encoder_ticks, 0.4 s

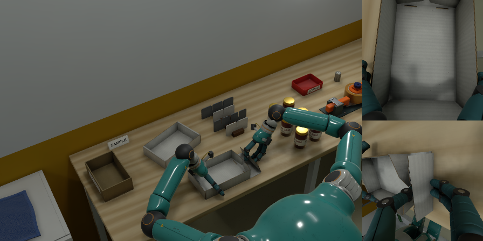R joints 77 78 -41 102 109 -73 133, 523 -205 31, 4 53 -84, -6 -84 -54, 24, tips 0 -18 146, 12 23 149, -12 23 148. L joints 91 42 -45 91 -93 84 -121, 536 -5 17, -4 -46 -89, -100 6 1, 126, tips 0 103 125, 12 -103 128, -12 -102 128. Torso joints 360. Camera -514 709 1444, 66 -37 -65, -54 -84 -6
2928,2933,1582,3207,3286,1218,3559,24,0,-18,146,12,23,149,-12,23,148,3088,2529,1534,3089,989,3009,675,126,0,103,125,12,-103,128,-12,-102,128,360

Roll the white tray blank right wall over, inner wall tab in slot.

2928,2931,1599,3201,3313,1223,3551,9,0,-18,146,12,6,143,-12,6,143,3067,2526,1527,3090,973,2986,665,126,0,96,131,12,-102,128,-12,-101,130,359
